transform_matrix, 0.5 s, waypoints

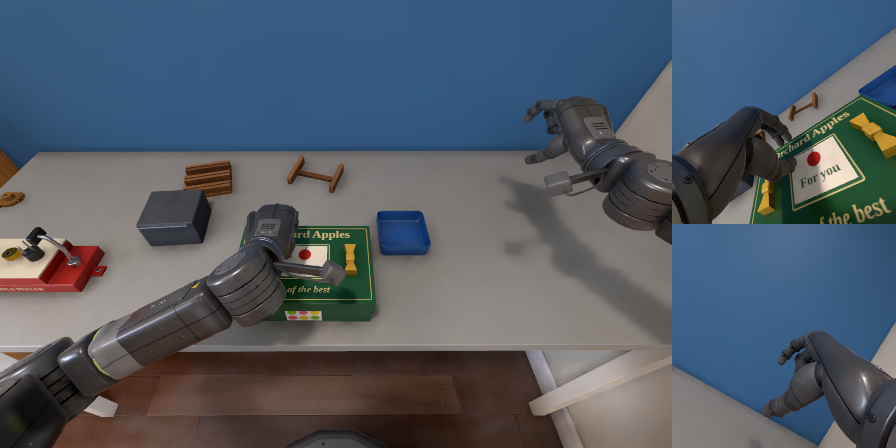R 599 -360 261, 78 8 -62, 62 6 79, 46, tips 15 -7 124, 21 68 125, 5 41 64, -10 38 59, -22 37 54. L 464 87 117, 43 0 -90, -90 1 -43, 25, tips 15 -26 124, 24 -66 125, 6 -66 125, -10 -41 66, -21 -39 60. Base. Head 0 46. Camera 95 -1 572, 66 0 -75, 0 -100 0
right matrix: -0.099 0.616 0.781 0.599 0.995 0.058 0.081 -0.360 0.005 0.785 -0.619 0.261; gripper: 0.046; thumb: 0.015 -0.007 0.124; index: 0.021 0.068 0.125; middle: 0.005 0.041 0.064; ring: -0.010 0.038 0.059; little: -0.022 0.037 0.054
left matrix: -0.008 -0.901 0.434 0.464 -1.000 0.008 -0.002 0.087 -0.001 -0.434 -0.901 0.117; gripper: 0.025; thumb: 0.015 -0.026 0.124; index: 0.024 -0.066 0.125; middle: 0.006 -0.066 0.125; ring: -0.010 -0.041 0.066; little: -0.021 -0.039 0.060
base: 0.000 0.000 0.000
head: -0.001 0.798

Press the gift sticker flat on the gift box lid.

right matrix: -0.099 0.617 0.781 0.599 0.995 0.058 0.080 -0.361 0.004 0.785 -0.620 0.261; index: 0.021 0.067 0.125; middle: 0.005 0.040 0.064; ring: -0.010 0.038 0.060
left matrix: -0.007 -0.823 0.568 0.468 -1.000 0.003 -0.007 0.063 0.004 -0.568 -0.823 0.104; thumb: 0.015 -0.027 0.124
head: -0.002 0.799
